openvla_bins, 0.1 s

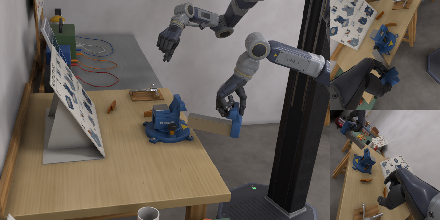R 8 -211 1649, -28 94 18, -27 10 -96, 26, tips 15 18 124, 15 75 126, 6 44 74, -10 40 66, -22 39 60. L 226 9 1306, 26 91 32, 92 -13 -37, 26, tips 16 -27 124, 24 -69 126, 5 -66 125, -10 -43 56, -22 -42 51. Base. Camera 692, 4 -91 -42

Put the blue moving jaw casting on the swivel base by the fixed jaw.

128 128 128 128 128 128 70 128 128 128 128 128 128 128 128 128 128 128 128 128 128 128 132 123 138 129 115 122 29 128 128 128 128 128 128 128 128 128 128 128 128 128 128 128 128 128 128
